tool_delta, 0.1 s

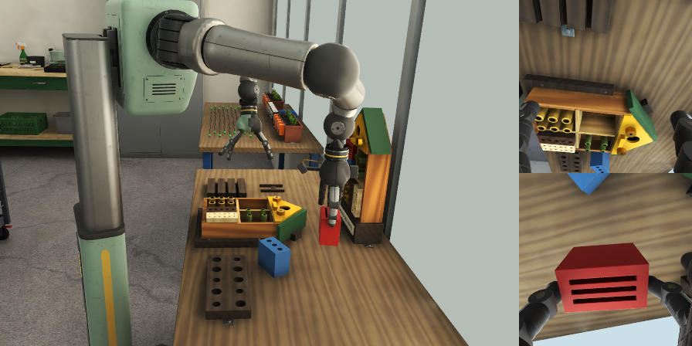R 206 480 1068, 0 100 -2, 10 2 99, 77, tips 0 -50 145, 23 79 144, 0 45 147, -23 81 144. L -18 477 1531, 5 95 -30, 99 0 15, 126, tips 0 76 145, 23 -102 130, 0 -74 147, -23 -102 129. Base. Camera 659, 1 33 94, 100 -4 0

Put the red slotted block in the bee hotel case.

R534544497500500497485t500528496i500500500m500461491r500500500 L501500501t500500500i500500500m500499499r500500500 B500500500
